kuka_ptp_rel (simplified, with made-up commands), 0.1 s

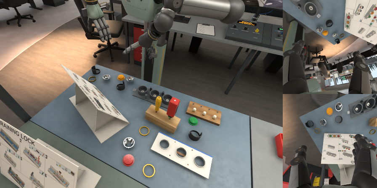R joints 127 1 -109 91 -71 36 90, 483 59 395, 0 0 -100, 0 100 0, 126, tips 0 -75 145, 23 74 147, 0 74 147, -23 74 147. L joints 75 86 -63 125 -75 30 -71, 399 286 336, 3 -56 -83, 89 -37 28, 126, tips 0 76 145, 23 -74 147, 0 -74 147, -23 -74 147. Torso joints 833. Base. Camera 909 765 759, -51 -45 -73, -68 74 2

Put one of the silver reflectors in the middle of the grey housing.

R: PTP_REL {A1 0.07, A2 -0.02, A3 0.03, A4 -0.03, A5 -0.04, A6 0.08, A7 -0.02}
L: PTP_REL {A1 5.20, A2 -2.38, A3 -5.50, A4 -0.12, A5 0.14, A6 -0.50, A7 3.36}
